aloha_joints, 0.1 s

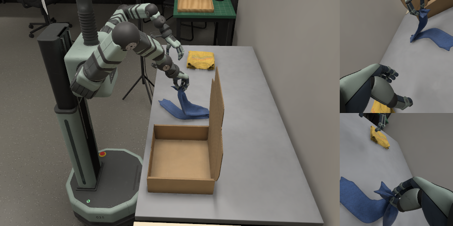R joints 144 14 43 123 22 4 -23, 441 -8 934, -1 1 -100, 79 61 0, 1, tips 14 36 103, 18 50 105, 3 49 105, -11 44 102. L joints 147 86 54 130 69 -5 -69, 403 307 936, -1 0 -100, -90 44 1, 60, tips 13 -3 105, 17 -76 105, 4 -76 105, -11 -76 102. Torso joints 651. Base. Camera 440 -1156 1702, -3 78 -63, 100 4 0
[2.563, 1.504, 0.944, 2.269, 1.200, -0.079, -1.205, 0.74, 0.013, -0.003, 0.105, 0.017, -0.076, 0.105, 0.004, -0.076, 0.105, -0.011, -0.076, 0.102, 2.516, 0.240, 0.750, 2.150, 0.383, 0.068, -0.401, 0.01, 0.014, 0.036, 0.103, 0.018, 0.050, 0.105, 0.003, 0.049, 0.105, -0.011, 0.044, 0.102, 0.651, 0.000, 0.000, 0.000]

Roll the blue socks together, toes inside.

[2.563, 1.504, 0.945, 2.269, 1.200, -0.079, -1.204, 0.75, 0.013, -0.003, 0.105, 0.017, -0.076, 0.105, 0.004, -0.076, 0.105, -0.011, -0.076, 0.102, 2.512, 0.237, 0.750, 2.153, 0.382, 0.074, -0.399, 0.00, 0.014, 0.047, 0.098, 0.018, 0.041, 0.102, 0.004, 0.045, 0.103, -0.011, 0.045, 0.102, 0.651, 0.000, 0.000, 0.000]
